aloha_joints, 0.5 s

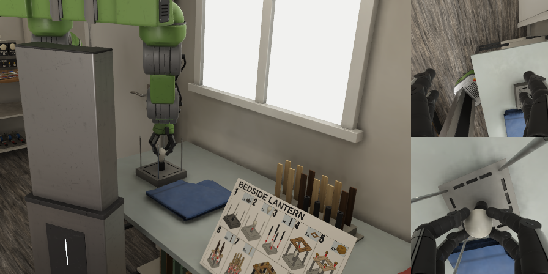R joints -23 18 36 36 150 109 -146, 547 29 125, -3 8 -100, 69 -72 -8, 23, tips 18 -21 145, 18 18 145, -18 21 145, -18 -23 146. L joints 30 -4 86 35 109 161 -142, 470 423 339, 0 -1 -100, 75 -66 0, 126, tips 18 74 147, 18 -74 147, -18 -74 147, -18 74 147. Torso joints 835. Base. Camera -1012 -714 826, 89 30 -34, 34 -94 4
[0.527, -0.071, 1.504, 0.609, 1.907, 2.801, -2.484, 1.00, 0.018, 0.074, 0.147, 0.018, -0.074, 0.147, -0.018, -0.074, 0.147, -0.018, 0.074, 0.147, -0.408, 0.314, 0.633, 0.627, 2.617, 1.906, -2.541, 0.18, 0.018, -0.021, 0.145, 0.018, 0.018, 0.145, -0.018, 0.021, 0.145, -0.018, -0.023, 0.146, 0.835, 0.000, 0.000, 0.000]

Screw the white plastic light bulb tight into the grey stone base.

[0.527, -0.065, 1.498, 0.608, 1.908, 2.800, -2.482, 1.00, 0.018, 0.074, 0.147, 0.018, -0.074, 0.147, -0.018, -0.074, 0.147, -0.018, 0.074, 0.147, -0.411, 0.289, 0.608, 0.694, 2.618, 1.889, -2.167, 0.05, 0.018, -0.013, 0.143, 0.019, 0.007, 0.141, -0.017, 0.005, 0.140, -0.017, -0.006, 0.140, 0.834, 0.000, 0.000, 0.000]
